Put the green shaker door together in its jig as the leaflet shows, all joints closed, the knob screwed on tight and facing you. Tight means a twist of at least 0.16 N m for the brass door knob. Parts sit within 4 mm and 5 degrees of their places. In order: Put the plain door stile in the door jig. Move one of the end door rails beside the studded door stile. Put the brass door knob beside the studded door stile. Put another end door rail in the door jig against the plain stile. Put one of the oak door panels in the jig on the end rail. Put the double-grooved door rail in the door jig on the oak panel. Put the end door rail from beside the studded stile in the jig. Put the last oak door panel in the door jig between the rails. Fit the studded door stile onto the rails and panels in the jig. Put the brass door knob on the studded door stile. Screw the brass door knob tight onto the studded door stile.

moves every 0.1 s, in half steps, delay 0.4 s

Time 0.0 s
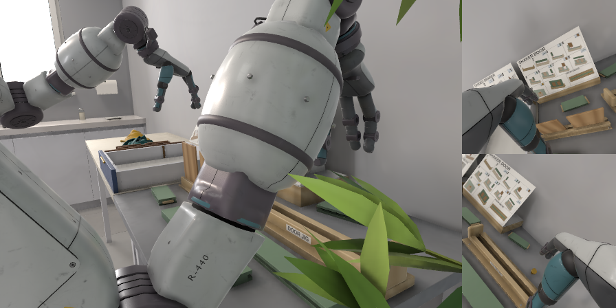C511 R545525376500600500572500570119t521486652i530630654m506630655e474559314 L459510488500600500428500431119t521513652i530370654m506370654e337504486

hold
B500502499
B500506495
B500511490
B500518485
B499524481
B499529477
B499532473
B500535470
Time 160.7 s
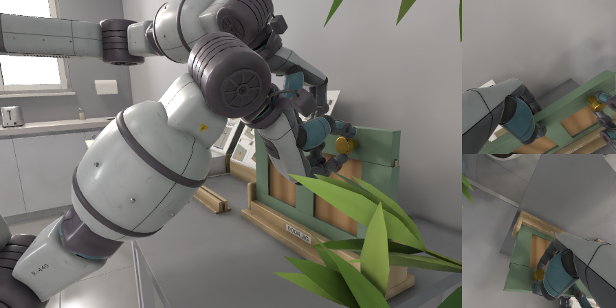C511 R545524375588500548484594529014t520534653i523582655m509556578e415567351 L538521411504600499412503453014t522461653i529426654m506426654e425464476

R496502501442498465500i500501500e478520431
R498500499419500453500t501499500m500499506
R499500498407502446500m500498509e475520393
R499500498402502443500m500499510
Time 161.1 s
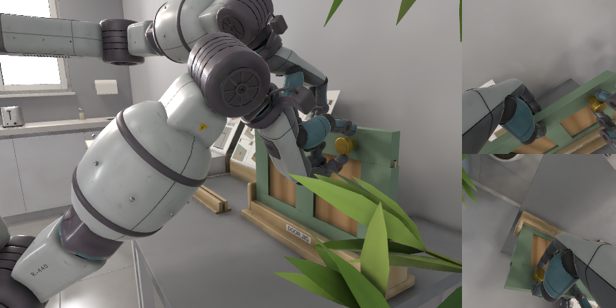C511 R545524375587500549487596524018t520531653i523585654m509556578e415567350 L538521411504600499412503453014t521461653i529426654m506426654e425464476

R498500499400500442500m500498505e478508390
R498498501400500442500m500499504e472506412
R498498501402502441500m500500503e465508437
R498500501402502441500
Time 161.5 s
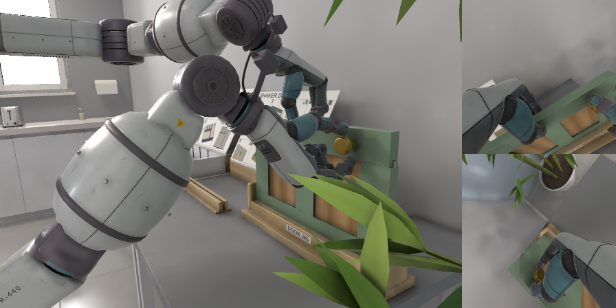C511 R545524375587500549513596477019t521531653i523585655m509555584e411571334 L538521411504600499412503453014t521461653i529426654m506426654e425464475

R498500501401500439500m500501502e484496417
R500498500401500439500e500482402 Lt503478493i500517494
R500502500402500441500e513472396
R500500500402500441500e527460392
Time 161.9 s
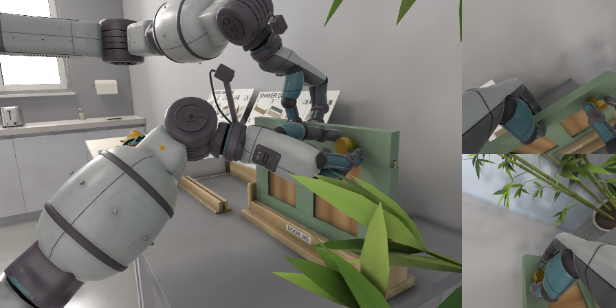C511 R545524375587500549545539420019t521530653i523585655m509553591e406572316 L538521411504600499412503453014t521461653i529426654m506426654e425464475

R498502501407500446500i500497500
R500500500419498453500i500496500
R500500500444498466500i500496500
R502502499474498483500i500496500
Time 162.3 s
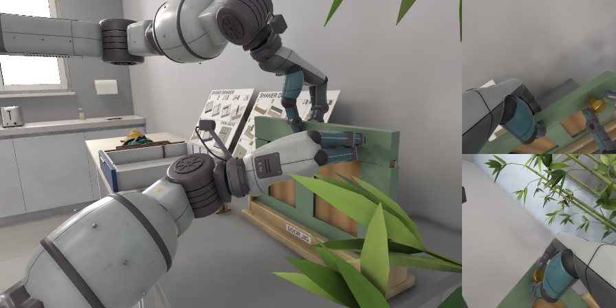C511 R545523375587500549547470417019t521530653i523585655m509554592e406569298 L538521411504600499412503453014t521461653i529426655m506426654e425464476

R500500500492498494500i500496500
R500498500499498498500i500496500
Rt500502500i500499500
Rt501506499i501496499m500500498
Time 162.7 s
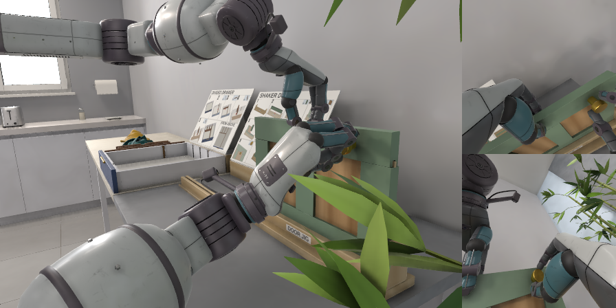C511 R544524375587500549527418450017t521530653i523582655m509554592e412561281 L538521411504600499412503453014t521461653i529426655m506426654e425464476

Rt501509498i501492497m500499496
Rt501510498i502491497
R500498500512500507500t500510498i501491497m500500496
R500498500532500518500i501491498m500500496e482524537
R500500500558500533500t501510498m500500496
